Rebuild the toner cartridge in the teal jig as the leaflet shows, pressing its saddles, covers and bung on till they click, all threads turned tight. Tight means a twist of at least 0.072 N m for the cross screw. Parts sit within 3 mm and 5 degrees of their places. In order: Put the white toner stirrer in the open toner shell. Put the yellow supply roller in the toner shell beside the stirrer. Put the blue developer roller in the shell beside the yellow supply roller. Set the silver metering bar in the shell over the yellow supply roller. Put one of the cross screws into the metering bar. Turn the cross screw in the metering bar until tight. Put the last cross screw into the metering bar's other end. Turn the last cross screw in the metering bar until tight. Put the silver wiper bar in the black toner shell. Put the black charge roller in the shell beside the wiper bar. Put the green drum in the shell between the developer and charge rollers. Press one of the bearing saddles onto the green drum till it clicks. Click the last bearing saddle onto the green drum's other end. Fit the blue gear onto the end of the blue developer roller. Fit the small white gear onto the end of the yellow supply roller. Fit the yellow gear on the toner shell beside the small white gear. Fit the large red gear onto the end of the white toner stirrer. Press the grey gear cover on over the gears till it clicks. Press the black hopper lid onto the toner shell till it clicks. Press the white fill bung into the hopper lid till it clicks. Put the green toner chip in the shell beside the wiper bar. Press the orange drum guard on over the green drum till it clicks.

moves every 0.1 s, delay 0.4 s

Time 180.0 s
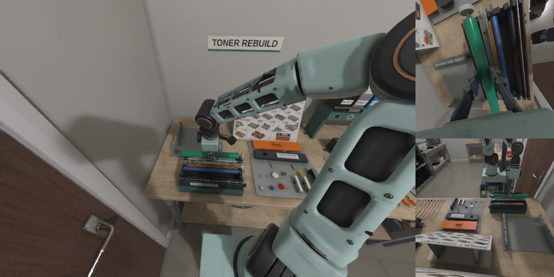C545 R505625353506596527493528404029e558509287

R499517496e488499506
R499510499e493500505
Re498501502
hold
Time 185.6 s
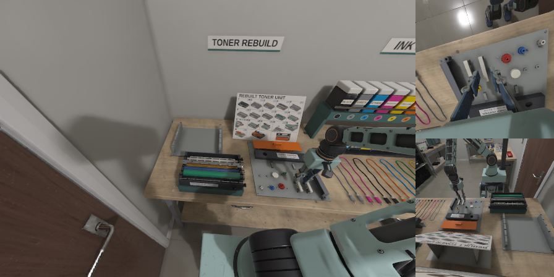C545 R613649335500600500400500508030e601528265

hold
R500500500
hold
R500500500500500500479
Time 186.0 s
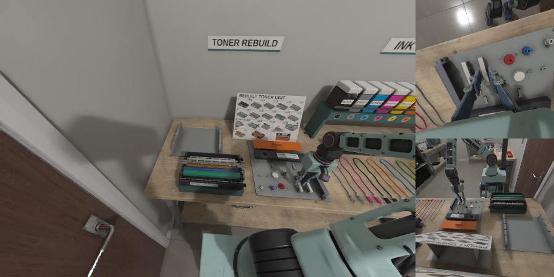C545 R614655335500600501400500508021e603531267

R500500500
hold
hold
hold
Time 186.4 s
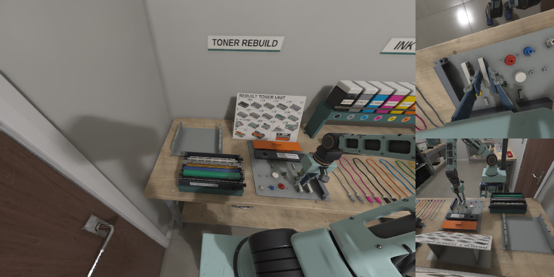C545 R614656335500600501400500508021e603531267

hold
hold
hold
R500488500
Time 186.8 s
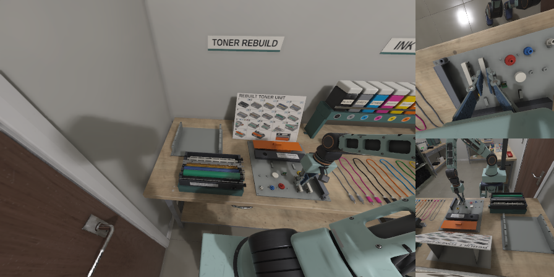C545 R614656335500600501400500508011e603531267

R499475500
R497466500e487484488
R493464500500500500500e485483488
R484470501e483483492
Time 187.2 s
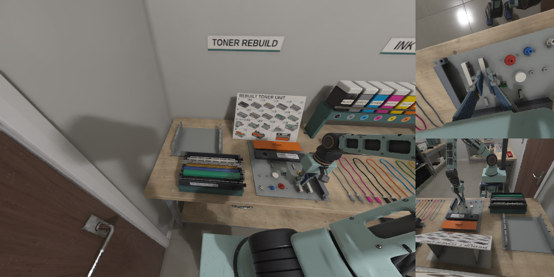C545 R614656335500600501400500508011e603531267

R473478501e482484497
R462486502e480484501
R453491502e478483504
R449493502e477484506
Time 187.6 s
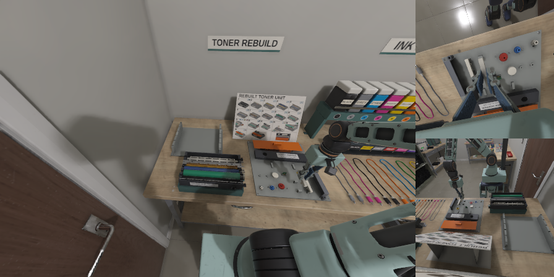C545 R612641335501600501400501508011e597525262

R448493502e477485506
R448493502e478487506
R447493502e478488507
R449493502e478490507
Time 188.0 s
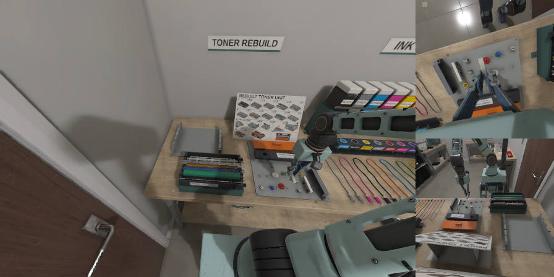C545 R594636336501600501400501508011e588517262

R449493502e478491507
R449493502e479492508
R448492502e479493508
R449492502e481495509
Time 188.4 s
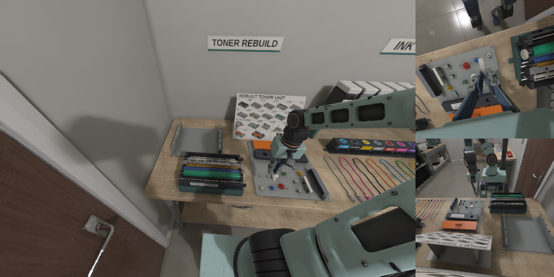C545 R571633337501600501400501508011e577511266

R449493502
R448493503
R448493503
R448493503
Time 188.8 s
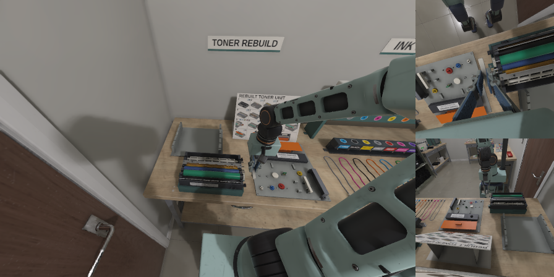C545 R549629338501600501400501508011e567506269

R449493502e490502518
R448493503e492504521
R449493503
R449493502
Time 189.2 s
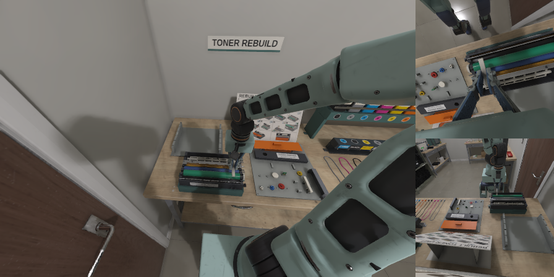C545 R526626339501600501400501508011e558505274

R448493502
R448493502
R448494503e484512531
R452496502
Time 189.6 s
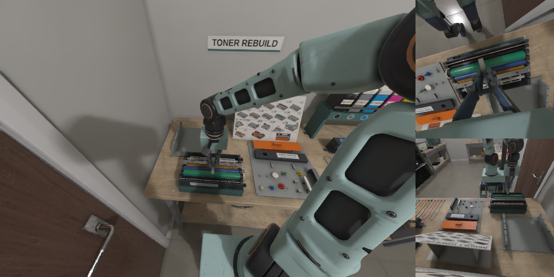C545 R503623340501600501400501508011e552506282

R459500502
R470509501500499501500
R480519501
R490523501500500500500
